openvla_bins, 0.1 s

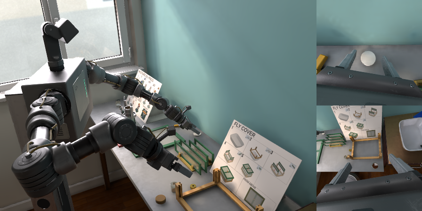R 63 202 1051, 60 48 64, 58 30 -76, 110. L 238 152 1972, 75 54 39, 18 39 -90, 73. Base. Camera 1002, -7 -91 -41

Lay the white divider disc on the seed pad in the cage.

128 128 128 128 128 128 255 129 131 129 128 128 128 168 128 128 128
